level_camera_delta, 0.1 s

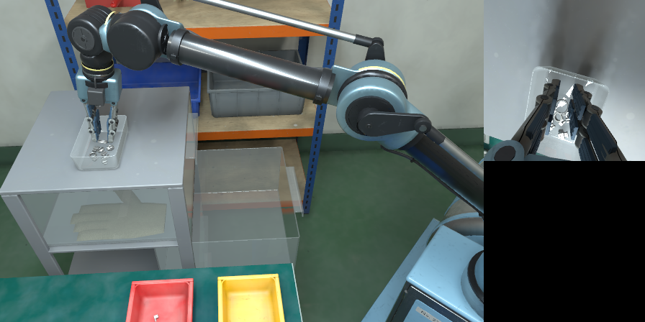R -329 599 757, -17 99 1, 98 17 6, 22. Camera 1513, 0 68 73, 100 1 0

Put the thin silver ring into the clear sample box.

R500500500500500500490
